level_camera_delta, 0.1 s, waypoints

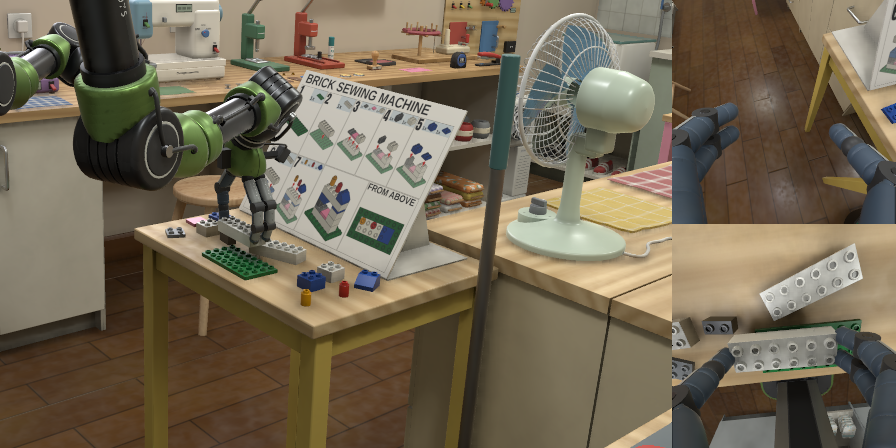R -127 486 1431, 1 100 -1, 63 -1 -77, 89, tips 0 -53 145, 12 53 147, -12 53 147. L -334 418 1769, 66 66 37, 39 13 -91, 83, tips 0 51 145, 12 -49 147, -12 -49 147. Base. Camera 1323, 2 32 95, 100 -6 0

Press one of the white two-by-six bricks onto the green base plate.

R502515462499499499485t500529498i500475499m500475499 L499500500500500500501t500500501i500500500m500500500 B501500500
